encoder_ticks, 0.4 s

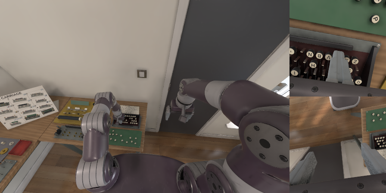R joints -11 -5 6 124 0 55 11, 321 -139 442, 0 0 -100, 0 100 0, 94. L joints 12 65 27 69 1 20 -14, 477 277 39, 0 -1 -100, 1 100 -1, 0. Torso joints 862. Base. Camera 20 7 929, 67 6 -74, 9 -100 0
1925,1990,2119,3460,2048,2671,2171,94,2186,2785,2353,2828,2057,2274,1893,0,862,0,0,2048

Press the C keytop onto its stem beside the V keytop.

1924,1995,2119,3454,2048,2674,2172,94,2186,2818,2348,2803,2058,2274,1892,0,861,0,0,2048
